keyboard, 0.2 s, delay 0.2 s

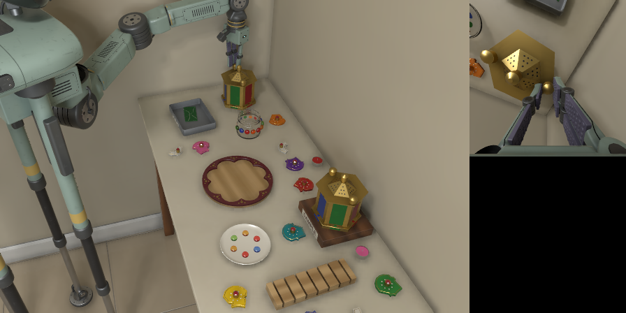R 18 860 1524, 0 100 0, -69 0 72, 19. Base. Camera 1775, 1 66 75, 100 -2 0

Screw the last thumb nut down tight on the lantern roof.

> z15
